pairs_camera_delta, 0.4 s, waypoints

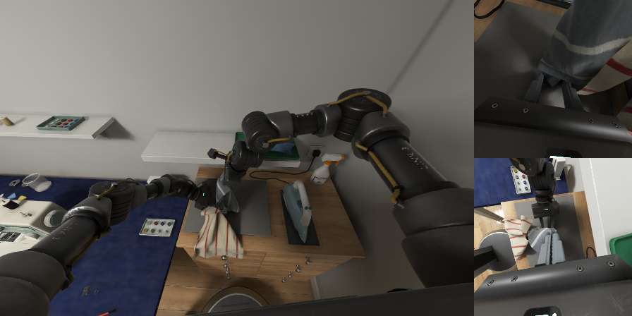R -52 78 613, -39 42 82, 6 -88 48, 2. L -93 239 823, 79 46 40, -6 71 -70, 38. Base. Head -5 45. Camera 1645, 0 -71 -71

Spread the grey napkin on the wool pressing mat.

R: position x=+0 y=+0 z=+0 grip=+1 | L: position x=+7 y=+3 z=+2 rotation rx=-0.4 ry=-0.2 rz=+0.2 | base forward=+0 left=+0 turn_left=+0.0
